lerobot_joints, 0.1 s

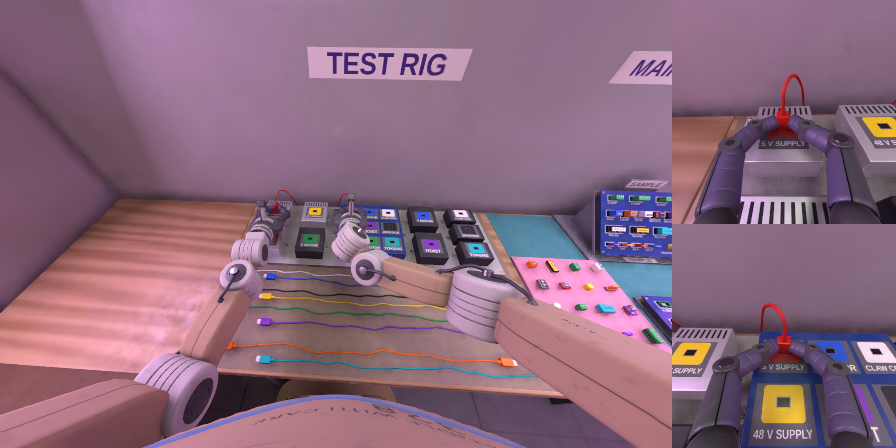R joints 49 -4 -82 54 33 -55 147, 613 -47 871, 90 -6 -43, -7 -100 -1, 8, tips 0 -13 145, 0 12 145. L joints 17 -6 -11 76 12 -20 87, 621 195 868, 95 -2 -30, -3 -100 0, 8, tips 0 12 145, 0 -13 146. Torso joints 510. Base. Head 0 48. Camera 95 0 1377, 67 0 -74, 0 -100 0
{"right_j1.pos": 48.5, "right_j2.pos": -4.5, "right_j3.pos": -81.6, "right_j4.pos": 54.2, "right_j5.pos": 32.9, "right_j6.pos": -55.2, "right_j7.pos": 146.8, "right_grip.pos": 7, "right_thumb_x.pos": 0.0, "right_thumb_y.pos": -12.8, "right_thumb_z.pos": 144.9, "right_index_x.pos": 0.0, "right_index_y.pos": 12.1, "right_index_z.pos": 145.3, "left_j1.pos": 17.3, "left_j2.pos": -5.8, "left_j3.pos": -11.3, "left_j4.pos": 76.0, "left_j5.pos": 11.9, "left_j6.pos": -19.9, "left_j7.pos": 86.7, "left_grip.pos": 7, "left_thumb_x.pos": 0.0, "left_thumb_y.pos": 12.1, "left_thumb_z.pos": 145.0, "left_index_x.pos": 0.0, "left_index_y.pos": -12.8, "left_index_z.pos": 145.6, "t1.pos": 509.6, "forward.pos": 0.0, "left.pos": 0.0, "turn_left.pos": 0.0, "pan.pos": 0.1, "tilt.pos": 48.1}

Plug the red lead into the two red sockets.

{"right_j1.pos": 48.5, "right_j2.pos": -4.6, "right_j3.pos": -76.1, "right_j4.pos": 55.0, "right_j5.pos": 27.2, "right_j6.pos": -57.4, "right_j7.pos": 145.9, "right_grip.pos": 0, "right_thumb_x.pos": 0.0, "right_thumb_y.pos": 24.4, "right_thumb_z.pos": 118.5, "right_index_x.pos": 0.0, "right_index_y.pos": -38.1, "right_index_z.pos": 102.1, "left_j1.pos": 18.9, "left_j2.pos": -6.1, "left_j3.pos": -11.3, "left_j4.pos": 76.2, "left_j5.pos": 12.6, "left_j6.pos": -26.7, "left_j7.pos": 85.9, "left_grip.pos": 0, "left_thumb_x.pos": 0.0, "left_thumb_y.pos": -25.3, "left_thumb_z.pos": 118.6, "left_index_x.pos": 0.0, "left_index_y.pos": 39.4, "left_index_z.pos": 98.7, "t1.pos": 508.9, "forward.pos": 0.2, "left.pos": 0.2, "turn_left.pos": 0.0, "pan.pos": 0.1, "tilt.pos": 48.1}
